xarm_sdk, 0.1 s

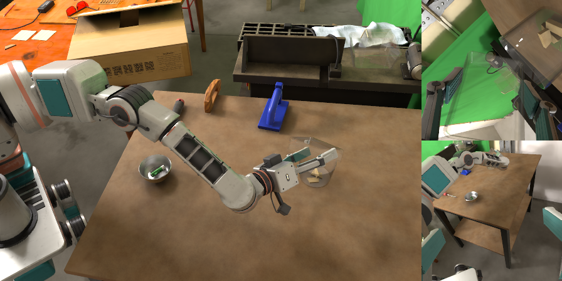R 388 -96 1274, 23 86 -46, 97 -24 5, 144. L 678 869 958, -1 99 -12, -80 -8 -60, 89. Camera 1114 322 1712, -62 33 -71, 54 84 -8
right.set_servo_cartesian([388.5, -95.9, 1274.4, 173.9, -62.7, 81.8])
right.set_gripper_position(849)
left.set_servo_cartesian([678.0, 868.8, 957.7, -101.1, 52.6, -8.3])
left.set_gripper_position(526)

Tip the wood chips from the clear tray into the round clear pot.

left.set_servo_cartesian([677.1, 866.8, 975.8, -104.2, 52.1, -11.3])
left.set_gripper_position(501)
